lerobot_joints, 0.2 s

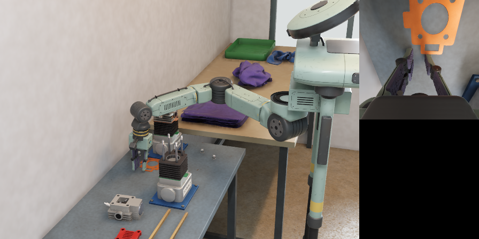R joints 43 96 -94 89 92 -82 142, 810 13 27, 9 -1 -100, -99 11 -9, 25. Torso joints 602. Base. Camera 188 1638 992, 24 -88 -40, -97 -25 -3
{"j1.pos": 42.9, "j2.pos": 96.0, "j3.pos": -94.5, "j4.pos": 89.0, "j5.pos": 92.3, "j6.pos": -82.5, "j7.pos": 142.2, "grip.pos": 21, "t1.pos": 601.8, "forward.pos": 0.0, "left.pos": 0.0, "turn_left.pos": 0.0}

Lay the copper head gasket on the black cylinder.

{"j1.pos": 42.9, "j2.pos": 96.1, "j3.pos": -93.9, "j4.pos": 88.7, "j5.pos": 94.9, "j6.pos": -85.5, "j7.pos": 141.2, "grip.pos": 43, "t1.pos": 601.8, "forward.pos": 0.0, "left.pos": 0.0, "turn_left.pos": 0.0}
